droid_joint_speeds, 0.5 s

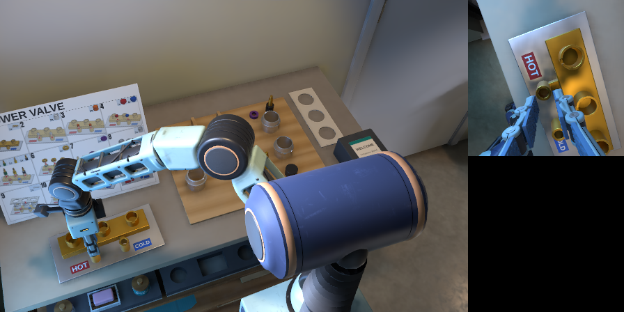R joints -36 40 25 85 -19 58 -22, 376 446 84, 1 1 -100, 100 -4 1, 26. Torso joints 348. Base. Camera -262 390 1193, 55 -27 -79, -39 -92 5

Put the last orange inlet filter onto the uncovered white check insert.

[0.39, -0.19, -0.02, 0.16, 0.11, -0.02, -0.26, 0.78, 0.000, 0.000, 0.000, 0.000]
